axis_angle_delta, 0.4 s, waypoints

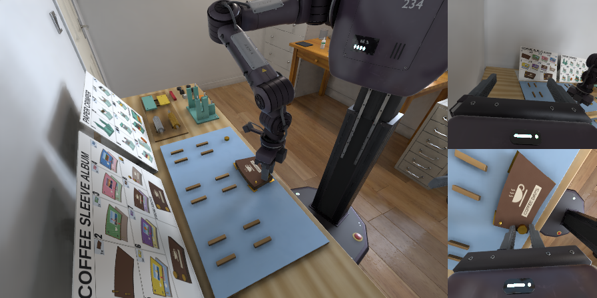R 387 -97 45, 0 0 -100, -97 -25 0, 29. L 402 295 271, 86 -51 -7, -49 -86 14, 110. Base. Camera 803 205 571, -47 -60 -64, -77 64 -3

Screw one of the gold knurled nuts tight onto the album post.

right position: 0.0 0.1 0.1; rotation: 0.00 0.00 1.00 49.4
left position: 0.0 0.0 0.0; rotation: -0.90 0.44 0.00 0.1
base: 0.0 0.0 0.0
